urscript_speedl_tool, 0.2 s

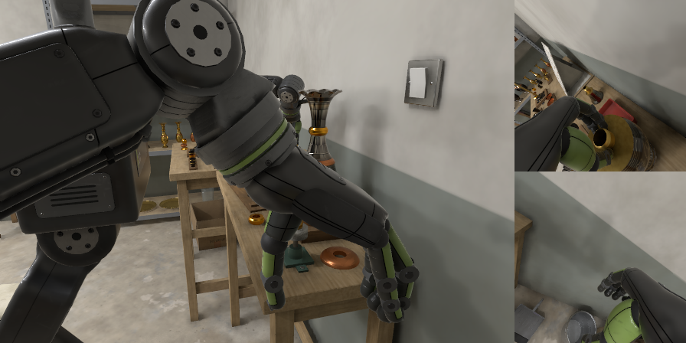R 55 185 238, 0 100 0, 100 0 7, 69, tips 15 5 125, 21 89 126, 4 89 125, -12 90 122, -27 89 109. L 118 244 1059, 0 100 0, -7 0 -100, 26, tips 14 -25 124, 24 -68 125, 6 -64 125, -10 -41 66, -21 -39 59. Base. Camera 429, -1 30 96, 100 2 0

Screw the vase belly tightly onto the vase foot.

speedl(in_tool([0.002, -0.001, -0.001, 0.00, 0.00, 0.00]), a=5) # right
rq_move(70) # right
set_thumb([0.000, 0.000, 0.000]) # right
set_index([0.000, 0.000, 0.000]) # right
set_middle([0.000, 0.000, 0.000]) # right
set_ring([0.000, 0.000, 0.000]) # right
set_little([0.000, 0.000, 0.000]) # right
speedl(in_tool([-0.005, -0.002, -0.001, 0.01, 0.01, 1.81]), a=5) # left
rq_move(235) # left
set_thumb([0.006, -0.060, -0.024]) # left
set_index([-0.001, 0.019, -0.006]) # left
set_middle([0.000, 0.025, -0.008]) # left
set_ring([0.000, 0.000, -0.005]) # left
set_little([0.005, -0.001, -0.007]) # left
set_base([0.000, 0.000, 0.00])
